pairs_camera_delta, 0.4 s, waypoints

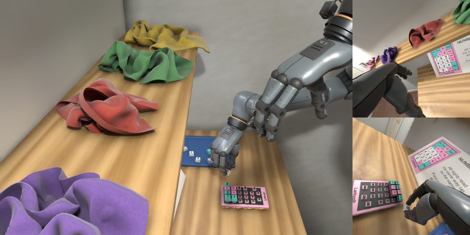R 160 164 1071, 3 87 48, -77 33 -54, 2, tips 16 33 124, 25 60 125, 6 44 72, -13 40 64. L 189 1 547, 3 88 47, 95 -17 27, 96, tips 17 13 122, 29 -106 123, 6 -107 125, -18 -107 121. Camera 715, -3 -88 -47

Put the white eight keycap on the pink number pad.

R: position x=+26 y=+40 z=-66 rotation rx=-1.5 ry=-23.9 rz=-13.2 grip=-2 thumb thumb_x=+0 thumb_y=+2 thumb_z=+0 index index_x=+0 index_y=-3 index_z=+0 middle middle_x=+0 middle_y=+0 middle_z=+0 ring ring_x=+0 ring_y=+0 ring_z=+0 | L: position x=+0 y=+0 z=-1
